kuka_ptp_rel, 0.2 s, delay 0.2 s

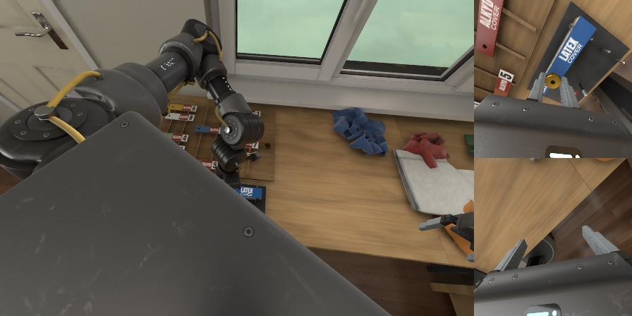R joints 91 45 -111 96 -70 -1 141, 517 -357 896, 0 0 -100, 0 -100 0, 110. L joints 78 30 -121 137 -71 -34 154, 289 226 825, 1 -1 -100, -65 -76 0, 29. Torso joints 780. Head 40 60. Camera 101 43 1459, 38 32 -87, 64 -77 0

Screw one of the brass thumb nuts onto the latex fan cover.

R: PTP_REL {A1 -0.01, A2 0.11, A3 -0.01, A4 0.02, A5 0.05, A6 0.00, A7 -0.09}
L: PTP_REL {A1 -0.03, A2 -0.26, A3 -0.10, A4 0.16, A5 -0.16, A6 -0.14, A7 0.49}
L: GRIP(18.8)
